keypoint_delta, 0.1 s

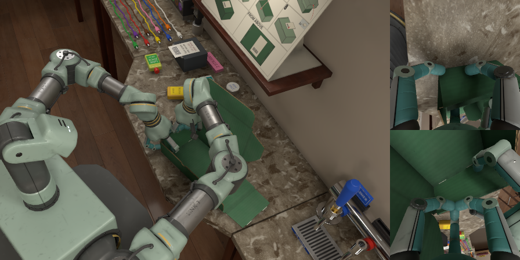R 27 1004 831, -13 97 21, -94 -19 29, 0, tips 0 -8 130, 7 3 130, -6 3 131. L -23 1056 790, 34 94 6, 26 -15 95, 43, tips 0 29 133, 25 -14 133, -27 -15 133. Base. Camera 1075, 5 77 63, 100 -7 0

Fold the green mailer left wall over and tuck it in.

R500506502501501499501501499t500499502i499499500m501497500 L500500503499502492503500506t500494500i497502500m500500500
